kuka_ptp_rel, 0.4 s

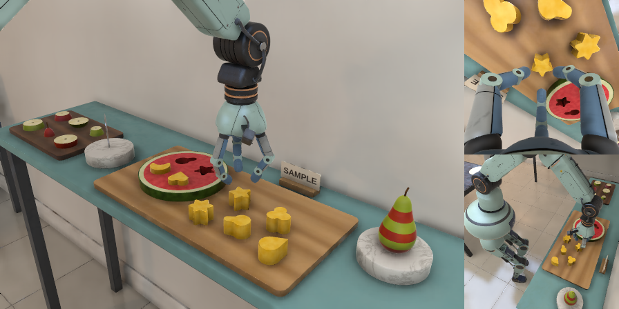R joints 23 40 88 5 46 -110, 500 -222 87, 0 1 -100, 10 99 0, 43, tips 0 -29 146, 26 15 146, -26 15 146. Torso joints 279. Base. Camera -213 -426 489, 86 27 -44, 29 -96 0

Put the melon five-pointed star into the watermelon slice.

PTP_REL {A1 -0.10, A2 1.73, A3 0.39, A4 0.18, A5 -2.10, A6 -1.09}
GRIP(43.2)
